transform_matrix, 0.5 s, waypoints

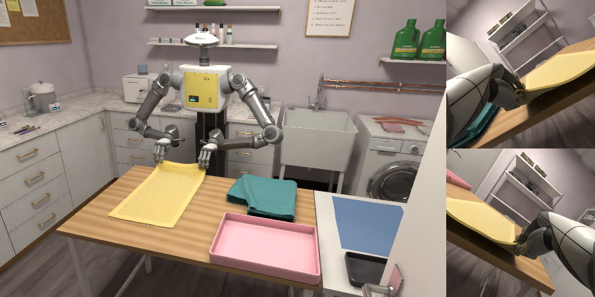R 470 -127 51, 59 1 -81, 81 1 59, 0, tips 18 45 135, 27 57 136, 7 58 136, -11 51 131. L 470 125 52, 59 0 -81, -81 0 -59, 0, tips 19 -51 132, 27 -63 135, 6 -60 134, -11 -57 131. Base. Camera 1722 556 730, -89 -23 -40, -25 97 2
right matrix: -0.008 0.806 0.592 0.470 1.000 0.005 0.007 -0.127 0.002 0.592 -0.806 0.051; gripper: 0.000; thumb: 0.018 0.045 0.135; index: 0.027 0.057 0.136; middle: 0.007 0.058 0.136; ring: -0.011 0.051 0.131
left matrix: 0.001 -0.807 0.591 0.470 -1.000 -0.002 0.000 0.125 0.001 -0.591 -0.807 0.052; gripper: 0.000; thumb: 0.019 -0.051 0.132; index: 0.027 -0.063 0.135; middle: 0.006 -0.060 0.134; ring: -0.011 -0.057 0.131
base: 0.000 0.000 0.000

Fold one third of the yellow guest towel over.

right matrix: -0.005 0.904 0.429 0.505 1.000 0.003 0.004 -0.126 0.003 0.429 -0.904 0.095; thumb: 0.023 0.085 0.112; index: 0.019 0.031 0.124; middle: 0.006 0.044 0.129
left matrix: 0.000 -0.903 0.429 0.505 -1.000 0.000 0.000 0.125 0.000 -0.429 -0.903 0.096; thumb: 0.023 -0.081 0.114; index: 0.022 -0.041 0.125; middle: 0.006 -0.049 0.129
